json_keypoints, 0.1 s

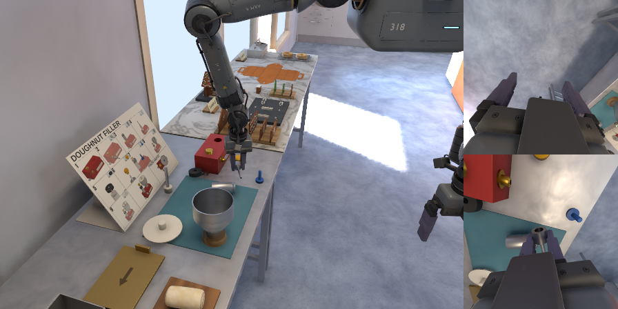R -38 -479 90, 0 0 -100, -20 98 0, 26. L 463 -6 271, 0 0 -100, 0 -100 0, 94. Base. Camera 1027 -455 827, -84 -4 -54, -5 100 0
{"right": {"points": [-37.3, -479.6, 210.1, -33.1, -502.1, 90.1, -42.4, -456.6, 90.2]}, "left": {"points": [463.2, -5.6, 390.6, 463.2, -62.6, 270.6, 463.2, 51.4, 270.5]}, "base": [0.0, 0.0, 0.000]}

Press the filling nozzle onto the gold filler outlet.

{"right": {"points": [-60.6, -486.2, 209.5, -51.4, -501.0, 89.5, -70.7, -471.7, 89.5]}, "left": {"points": [463.3, -5.5, 390.4, 463.4, -62.6, 270.4, 463.3, 51.4, 270.4]}, "base": [-0.1, -0.2, 0.000]}
